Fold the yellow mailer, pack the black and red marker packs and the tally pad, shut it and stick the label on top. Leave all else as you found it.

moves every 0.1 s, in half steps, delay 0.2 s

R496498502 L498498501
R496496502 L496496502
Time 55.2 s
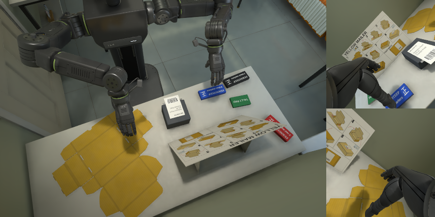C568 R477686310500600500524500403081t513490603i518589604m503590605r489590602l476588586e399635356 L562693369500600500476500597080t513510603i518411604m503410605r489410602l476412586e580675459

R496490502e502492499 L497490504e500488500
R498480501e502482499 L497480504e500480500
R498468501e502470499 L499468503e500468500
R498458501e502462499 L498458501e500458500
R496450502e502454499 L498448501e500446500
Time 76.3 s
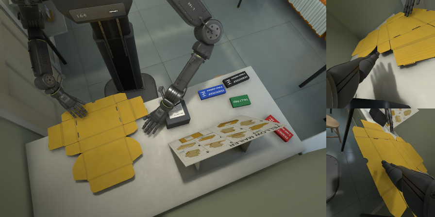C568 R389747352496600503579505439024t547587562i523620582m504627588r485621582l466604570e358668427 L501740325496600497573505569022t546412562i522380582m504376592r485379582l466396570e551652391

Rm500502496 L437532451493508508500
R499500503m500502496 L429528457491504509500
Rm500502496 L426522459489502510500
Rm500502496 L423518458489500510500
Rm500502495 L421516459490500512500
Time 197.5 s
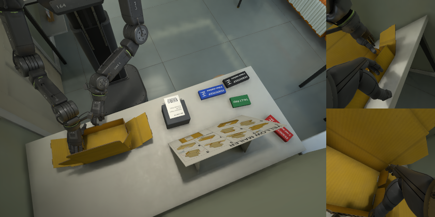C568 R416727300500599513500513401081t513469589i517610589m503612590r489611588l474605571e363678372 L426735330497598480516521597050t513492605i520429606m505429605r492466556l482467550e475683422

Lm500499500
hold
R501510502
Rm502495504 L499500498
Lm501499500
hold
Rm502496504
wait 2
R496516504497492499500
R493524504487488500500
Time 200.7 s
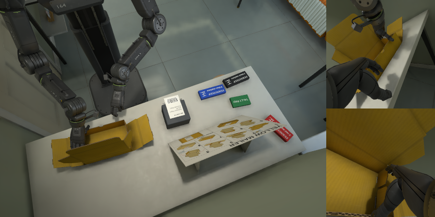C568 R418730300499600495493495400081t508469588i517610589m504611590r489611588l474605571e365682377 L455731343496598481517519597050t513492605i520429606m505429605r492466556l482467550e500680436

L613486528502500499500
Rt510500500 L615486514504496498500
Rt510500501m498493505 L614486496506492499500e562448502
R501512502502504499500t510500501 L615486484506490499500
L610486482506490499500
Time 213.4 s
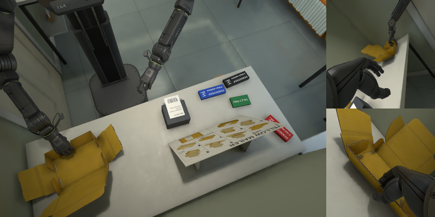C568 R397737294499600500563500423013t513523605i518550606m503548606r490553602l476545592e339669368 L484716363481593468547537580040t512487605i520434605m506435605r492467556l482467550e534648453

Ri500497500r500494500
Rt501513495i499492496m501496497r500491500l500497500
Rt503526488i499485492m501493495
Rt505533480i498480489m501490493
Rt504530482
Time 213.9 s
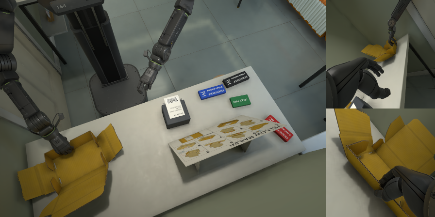C568 R397737294500600500563500423000t514532604i520544605m504543605r489541603l476542592e339669368 L484716364481593468547537580040t512487605i520434605m506435605r492467556l482467550e534648453

Rt502531482m500490495r501494497l501499500
Rt502530483i497481490m499489494r501493496
Ri497480490
hold
R504498504
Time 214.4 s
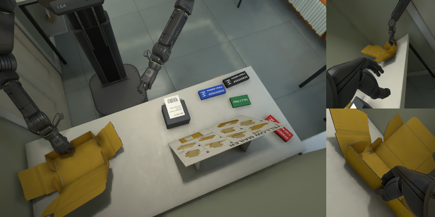C568 R397737294500600500563500423000t513533603i518544605m503542605r489540602l477540592e339669368 L484716364481593468547537580040t512487605i520434605m506435605r492467556l482467550e534648453

R521498519500502500500
R539498532500504500500
R550498542500506500500
R552498545i498480488m501492495r502495498
R552498545500504500500
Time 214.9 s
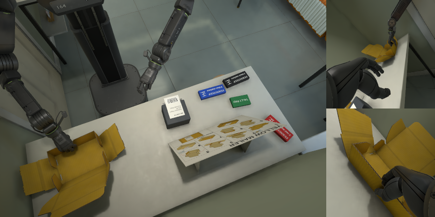C568 R401736297500600500562500422000t514533603i518544605m503541604r489538601l477540592e339670369 L484716363481593468547537580040t512487605i520434605m506435605r492467556l482467550e534648453

R552500545500504500500
R554498544500506500500i498479488m502493496r501498499
R554498544
R552498545500504500500
R551500544500504500500
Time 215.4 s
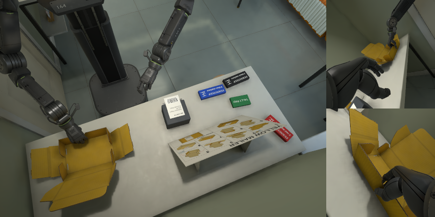C568 R414736308500600499559500419000t515533603i518545605m502540604r490536601l477540592e345676375 L484716363481593468547537580040t512487605i520434605m506435605r492467556l482467550e534648453

R552500545500504500500
R551500544500504500500t501530482i498478488r500499499
R552500545502504499500
R547500539502504499500
R531502527
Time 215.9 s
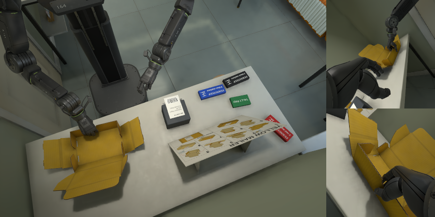C568 R425736316500600499556499417000t514533603i517545605m502540604r490536601l477540592e350680378 L484716364481593468547537580040t512487605i520434605m506435605r492467556l482467550e534648453

R513502513
Rt501529483i499477487
R499502503
hold
hold
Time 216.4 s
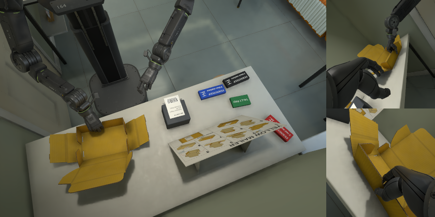C568 R430737320500600500555500417000t514534603i517545605m502540604r490536601l477540592e355682381 L484716364481593468547537580040t512487605i520434605m506435605r492467556l482467550e534648453

R498502501
Le497504504
Le493512508
Rt500529483r500499500 Le489520514
Le484528522
Le478536527
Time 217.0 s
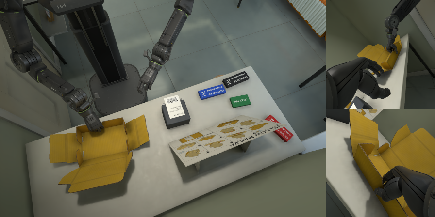C568 R430737320500600500555500417000t514534603i517545605m502540604r490536601l477540592e355682381 L484716364481593468547538580040t512487605i520434605m506435605r492467556l482467550e533650454

Le470544533
Le460554536
Le448562540
L498500501e438570541
Le444558531
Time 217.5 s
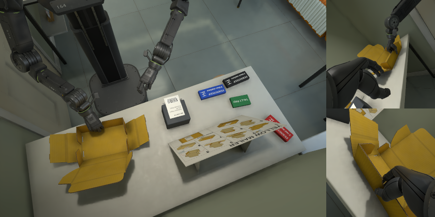C568 R430737320500600500555500417000t514534603i517545605m502540604r490536601l477540592e355682381 L484716364481593468547537580040t512487605i520434605m506435605r492467556l482467550e526660461

L501500502
Rt499529483
hold
hold
R496502502500498500500 L498498496t501499500
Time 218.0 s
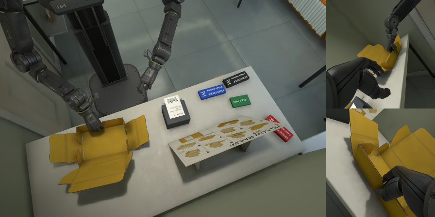C568 R430737320500600500555500417000t514533603i517545605m502540604r490536601l477540592e355682381 L484716364481593468547538580040t512487605i520434605m506435605r492467556l482467550e520667466

R495500503500486500500 L503494479498506501500i500501500
R493498504500472500500i499476486r501500500 L510490457496510504500t500498500i500502500m500501500
R492500502500464500500 L513486442494514505500t500495499m500503499r500500499
R494504501500466500500t498528484m502494497r500498499 L514482435492514506500t500498500m500502500
R494504501500476500500 L514482435491514505500t500497500i500501500m500502500
L514482435491514505500t500500501i500502500
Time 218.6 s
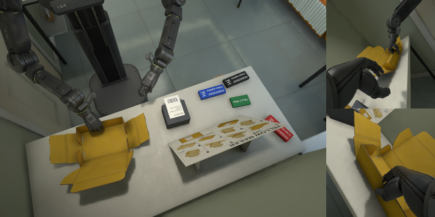C568 R430737320500600499567499426000t514533603i517545605m503540604r491536601l477540592e351680377 L485715356477591467551540576035t513484604i520436605m506437605r492467556l482467550e519668457

Rm500496498 L514484435493514504500t500496500m500502500
L516482434494514505500t499500500m500501500
L516482434494514505500t500501500
L514484439491514505500t500501500
L508488458
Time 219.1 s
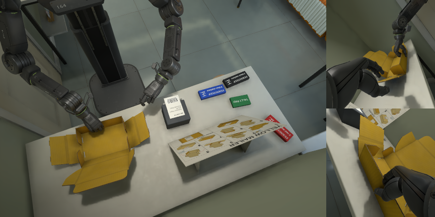C568 R429737320501600499572499431000t515533603i517545605m504540604r490534600l477540592e350679376 L489711341469588465557547568031t512482605i520438605m505439605r492467555l482467550e515671442

hold
hold
Rt496528484 L498498501500500500500
hold
hold
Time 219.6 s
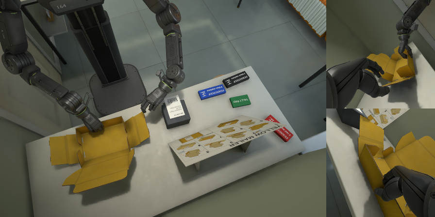C568 R429737320501600499572499431000t515534603i517546605m504540604r490534600l477540592e350679376 L490709334466587464559550563031t512482605i520438605m505439605r492467555l482467550e514671436

L498522465500514500500t500498500i500502500m500502500
L495542433500524500500t500496499i500501500
L486550429500524500500t501489498i499504500m500504499r500499499l500500499
L481544449499516498500t500498500i500504500m500503500r500499500l501500500
L480540474t500498500i500501500m500502500
R497504504501500502500t495528484i498475486 L482536487t500503501i500501500r500500501
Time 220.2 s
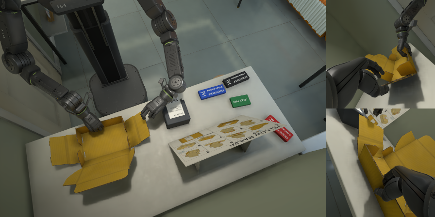C568 R429737320501600499572499431000t514533603i517545605m504540604r490534600l477540592e350679376 L489716325461586468566551556022t513476604i520441605m505442605r492466555l482467550e505669417

L488524495502500499500
hold
L498502501t500501500
L498500501t500497500i500502500m500502500
Lt500495500i500504500m500504500
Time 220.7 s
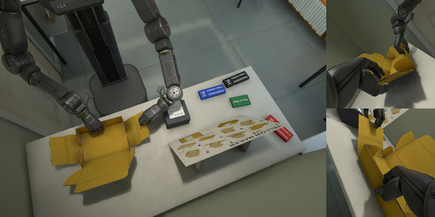C568 R429737320500600499572500431000t514533603i518546606m504540604r490534600l477540592e350679376 L486722322461587469567550554022t513478605i520443605m505443605r492466556l483467550e501668411

Li500504500m500504500
Lt500495500i500504500m500504500
Lt500496500i500504500m500504500
Lt500496500i500504500m500504500
Rt494527484m500497498 Lt499496500i500504500m500505500
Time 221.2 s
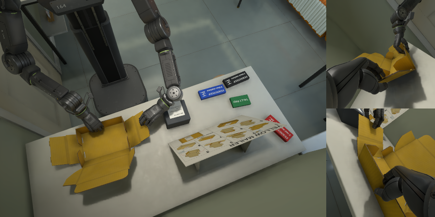C568 R429737320500600499572499431000t514533603i518546606m504540604r490534600l477540592e350679376 L486722322461587469567550555010t513472605i520448605m505449605r492466556l483467550e501668411

Lt499495500i500504500m500505500
Lt500495500i500505500m500505500
Lt500500499i500505500m500499500
Lt500500499i500505500
Lt501489497i499502499m499506498r500500499l500500499
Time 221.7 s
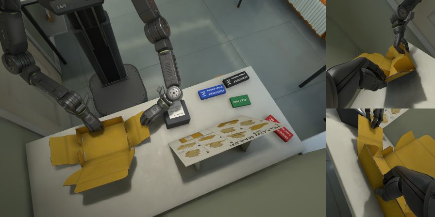C568 R429737320500600499572500431000t514534603i518546606m504540604r490534600l477540592e350679376 L486722322461587469567550555003t512469605i520455605m506452606r492466556l483467550e501668411

Lt502481494i498505497m499510496r500500497l500500498
Lt503476490i498507495m499512494
Li498508496r500500498l500500498
Lt503479491r500500498l501500498
Lm499513493r500500498
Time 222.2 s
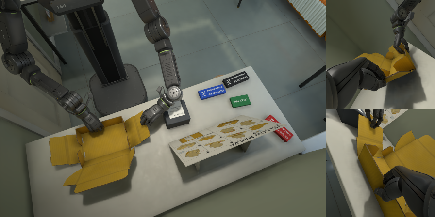C568 R429737320500600499572499431000t514533603i518546606m504540604r490534600l477540592e350679376 L486722322461587469567550554000t512466604i519456604m505452606r492466553l482467548e501668411

Lr500500498l500500498
Rt494527485i497474485m500498499
Li499507497r500500498l500500498
L498496501
L490488498505498493500
L479480497510496488500r500499498l500499499
L470472497514496484500
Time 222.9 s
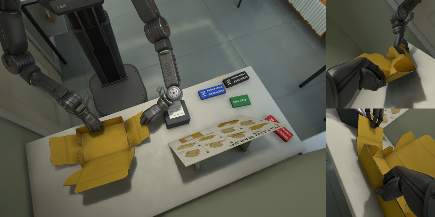C568 R429737320500600499572499431000t514533603i518546606m504540604r490534600l477540592e350679376 L486722322461587469567550554000t512466604i519457604m505452606r492466549l482467545e501668411

L465470497515496481500
L462474499520494477500
L460480500526492471500
L461490502530490467500m499513493r499499499l500499499
L462500504532488466500e511468470
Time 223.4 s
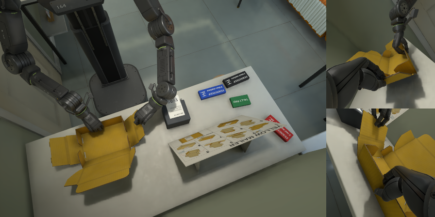C568 R429737320500600499572500431000t514533603i518545605m504540604r490534600l477540592e350679376 L479716321477595480572530563000t511466604i519457604m505452605r492465548l482466544e506667415

L467510506533488468500t506479491i499504498
L471520506531488469500
L479530502528490472500
L482538500524494477500
L486542498520496483500t510479491m503514493r500499500
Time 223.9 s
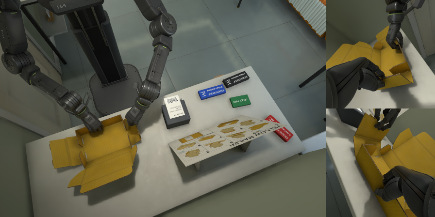C568 R429737320500600499572500431000t513533603i518545605m504540604r490535600l477540592e350679376 L473718323502600501570497571000t507466604i518458604m501452605r491465547l482465543e506661408

L487544500518498486500
L488544499514498488500
L488542499511500490500m504515492
Ri497476486m500498500r501498499 L491530500
Lt509481492i499506498
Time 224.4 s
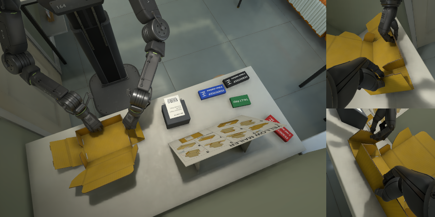C568 R429737320500600499572500431000t513533603i518545605m504541604r490535600l477540592e350679376 L471726322513598513568481571000t508466604i519458604m500452606r491464547l482465543e500661402

Li499508497m497514493
hold
hold
Lt510481492m499515491
L496504500497500504500t505490497i499504498m500508496
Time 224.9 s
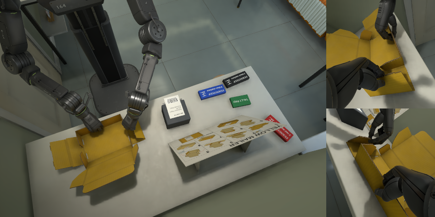C568 R429737320500600499572500431000t513533603i518545605m504541605r491535600l477540592e350679376 L470729322515598515568479571000t509465604i520457605m504452606r491464547l482465543e496661400

L489508496495500507500t501500500i499500500m501500500
L485514492490500512500t500501500i500499500m500499500
L485516492487500513500t501501500i500498500m500498500
L487514493483500515500t501499500i500500499m500500499
Rr501497498 L491514496480500517500t501499500i500500499m500500499
L492514497479500520500t501504499i500496499m500495499r500500501l500500501
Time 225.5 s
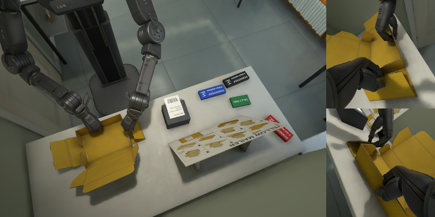C568 R429737320500600499572500431000t513533603i518545605m504541605r491535600l477540592e350679376 L468731320508599509569488572003t509468604i520454605m505450606r491464547l482465543e495663401

L495514498476500523500t503508499i500491500m500492499r500502503l500501503
L496516502473500527500t504508499i499490500m500492499r500503503l500501502
L500518504470500529500t505507500m500495499r500502504l501502504
L503518505468500530500t505505500i500498501m500500499r500500505l500500503
L505520506466500531500t502499501i500499501m500501500r500500505l501501504
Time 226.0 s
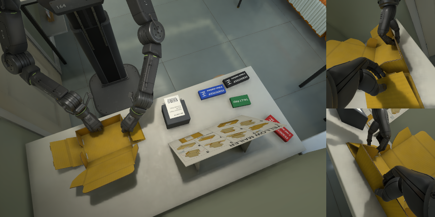C568 R429737320500600500572500431000t513533603i518545605m504540605r491534600l477540592e350679376 L465734319492599492569511571020t510476604i520444605m505442605r491466550l481466545e494669407

L506520508471500526500t501490499i500503499m500505499r500500502l501500502
Lt501483496i499507498m500507498r500499498l501500499
L502506504t501481493i499509497m500509497r500500497
Lt501489496i499506499l500500498
Lt499517505i501496502m500496503r500500502l500500501
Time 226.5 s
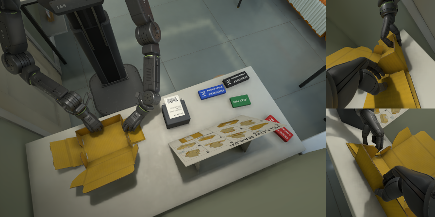C568 R429737320500600499572500431000t513533603i518545605m504540605r491534600l477540592e350679376 L466738320475593474565536567010t513469602i519446604m505446604r491466554l482467549e491673411

Lt498519506i501493502m500494503
L501500502t499517505i501494502
Lt499513503i500498501r500500502l500500501
Lt499513502r500500501l500500501
Lt499513502i500501500
